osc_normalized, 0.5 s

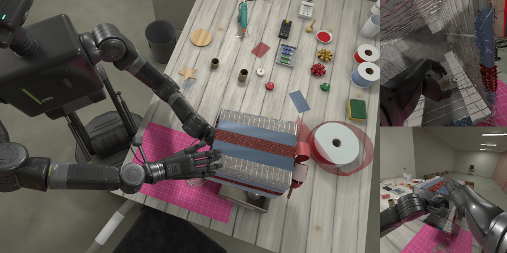R 459 328 287, -30 60 -74, 52 76 40, 19, tips 56 104 75, 27 144 97, 4 131 119, -21 138 103, -40 121 87. L 531 458 137, 47 8 -88, -58 -72 -38, 42, tips 15 -18 124, 24 -74 125, 6 -76 125, -10 -41 63, -21 -39 57. Camera 668 217 1107, -33 16 -93, 44 90 -1

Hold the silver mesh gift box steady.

[0.000, 0.000, 0.000, 0.000, 0.000, 0.000, 0.69, 0.000, 0.000, 0.000, 0.000, 0.000, 0.000, 0.007, -0.002, 0.003, 0.067, -0.025, 0.029, 0.000, 0.000, 0.000, -0.032, -0.039, 0.052, 0.005, -0.002, -0.007, 0.14, 0.000, 0.000, 0.000, 0.000, 0.000, 0.000, 0.000, 0.000, 0.000, 0.000, 0.000, 0.014, -0.002, 0.001, 0.009]
